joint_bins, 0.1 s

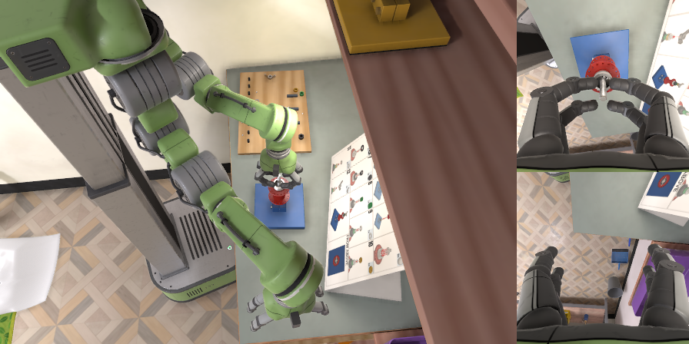R joints 75 -8 83 42 109 160 45, 192 -623 262, 0 0 -100, 98 -18 0, 126, tips 18 -74 147, 18 74 147, -18 74 147, -18 -74 147. L joints -63 22 41 41 47 -130 -102, 322 -283 167, 0 -1 -100, 85 -53 1, 14, tips 19 15 130, 18 -15 131, -18 -14 131, -18 14 130. Torso joints 798. Base. Camera 110 -768 1062, 16 51 -85, 92 -38 -5

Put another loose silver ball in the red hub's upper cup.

128 128 128 128 128 128 128 255 128 128 128 128 128 128 128 128 128 128 128 128 130 124 137 128 134 119 132 27 128 128 128 128 128 128 128 128 128 128 128 128 128 128 128 128
